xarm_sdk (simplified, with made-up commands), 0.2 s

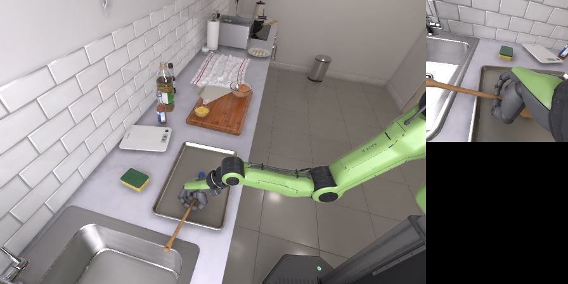R 629 -156 20, 13 35 -93, 85 -51 -7, 0, tips 18 35 107, 23 54 108, 6 45 62, -10 43 55. Camera 578 220 698, -1 -72 -69, -100 -4 6
arm.set_servo_cartesian([629.0, -155.6, 19.7, -175.4, -21.6, 57.3])
arm.set_gripper_position(0)
arm.move_thumb(18.3, 34.9, 106.5)
arm.move_index(22.9, 54.2, 108.0)
arm.move_middle(6.4, 44.9, 62.3)
arm.move_ring(-9.8, 43.2, 55.3)

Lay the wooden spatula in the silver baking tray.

arm.set_servo_cartesian([628.5, -160.1, 40.0, -174.5, -21.6, 55.4])
arm.move_thumb(20.4, 43.2, 102.4)
arm.move_index(20.9, 45.3, 102.0)
arm.move_middle(6.3, 44.9, 62.2)
arm.move_ring(-9.8, 42.8, 55.8)
